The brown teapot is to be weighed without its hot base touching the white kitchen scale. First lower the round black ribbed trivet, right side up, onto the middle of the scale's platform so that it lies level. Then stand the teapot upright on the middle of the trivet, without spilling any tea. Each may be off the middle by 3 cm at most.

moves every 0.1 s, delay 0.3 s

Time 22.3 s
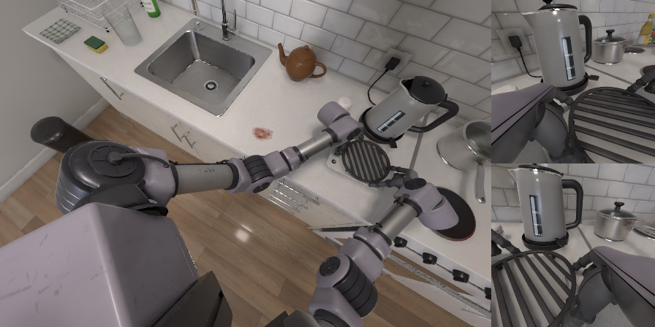C569 R629658303473587542584501554071t513484621i525595627m505545563r488543556l472540551e553612225 L605658335531587462424498435071t510514622i525402627m505455563r488457556l472460551e505622291

R500505495i500501500 L495506501t505497501i501495498m500501509r500500506l500501505
R502503491t499500500i500501500 L493504504t503499501i501493498m500499507r500502508l501502507
R504497489i500501500 L492498506m500500506r500502506
R505489490 L493489507l500501503
R505478494t499502500i500503499m500499502r500499502l500499502 L495478507
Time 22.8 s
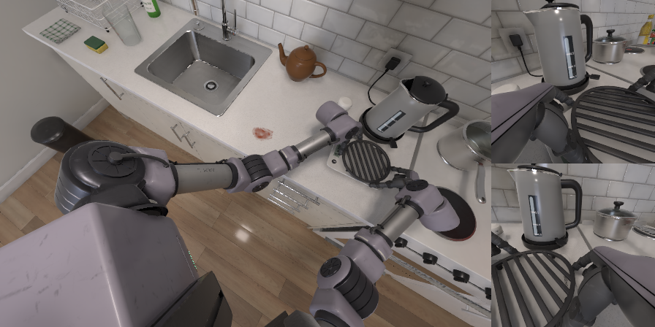C569 R630658301472586542584501554072t515483621i525596627m505545563r488543556l472540551e554613224 L603658337532587461424499435070t517512623i525400626m505456571r488458562l473462556e503623291

R504473496t501503501i500506498m500499506r500498506l500499504 L497472506m500500501r500500501
R502482497t502503501i501507498m500498507r500497507l500499504 L498482503
R501494499i501508498m500499507r500498506l500499504 L499494501
Rm500500505r500499504l500499504
Rr500500503l500499503
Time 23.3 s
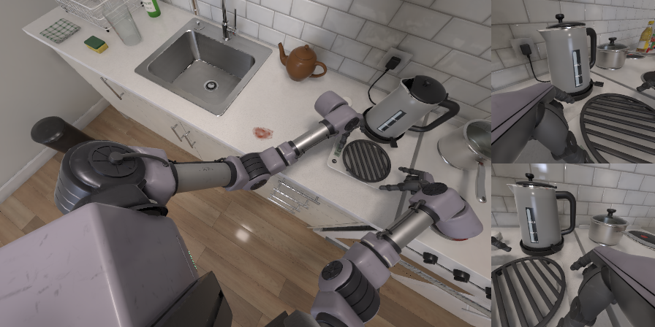C569 R632649298473587542584500554070t514486622i525598627m505543569r489541561l473539555e555613223 L601649339533587462424500435072t515512623i526395625m505456574r489460566l473463559e503623293

Rm500501502l500499502
Ri500501500
Lm500500502
Lm500498516r500501508l500501503
Lm500484537r500495532l501503518
Lm500451546r498464552l497484542
